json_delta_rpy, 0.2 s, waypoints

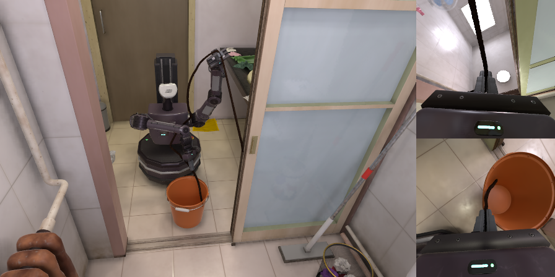R 397 154 325, 35 18 -92, 81 -55 20, 4. L 567 265 1175, 88 -7 46, -17 87 47, 4. Camera 1818 22 1556, -82 13 -56, 13 99 4

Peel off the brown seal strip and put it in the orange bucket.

{"right": {"position": {"x": -0.3, "y": -0.4, "z": 0.3}, "rotation": {"roll": 0.1, "pitch": 0.0, "yaw": 0.1}, "grip": 0.00}, "left": {"position": {"x": -1.1, "y": -1.4, "z": 2.0}, "rotation": {"roll": 0.1, "pitch": -0.4, "yaw": -0.1}, "grip": 0.00}}
